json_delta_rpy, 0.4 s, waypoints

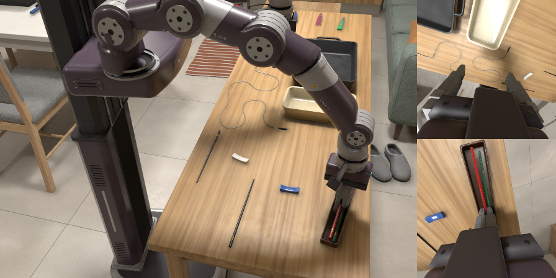R 566 -272 30, 0 2 -100, 95 -30 -1, 4. L 394 126 204, 0 0 -100, 0 -100 0, 94. Base. Camera 394 -1005 808, -15 76 -63, 99 15 -6

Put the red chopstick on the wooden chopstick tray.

{"right": {"position": {"x": -0.1, "y": -0.1, "z": -7.6}, "rotation": {"roll": 0.0, "pitch": -0.2, "yaw": 0.0}, "grip": 0.00}, "left": {"position": {"x": -0.3, "y": -0.1, "z": 0.1}, "rotation": {"roll": 0.0, "pitch": -0.1, "yaw": 0.0}}, "base": {"forward": -0.1, "left": 0.0, "turn_left": 0.0}}
